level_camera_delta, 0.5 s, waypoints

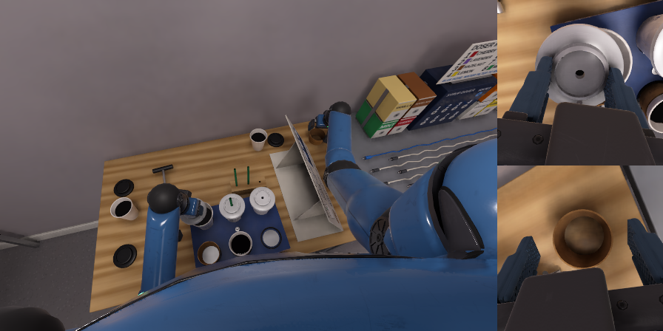R 339 791 660, 2 91 42, 100 0 -5, 94. L -196 710 234, 3 98 20, 99 0 -13, 56. Base. Head -14 60. Camera 884, 0 87 50, 100 0 0

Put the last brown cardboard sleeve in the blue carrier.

R498548499501500499500 L499500500500500500496 B500500500
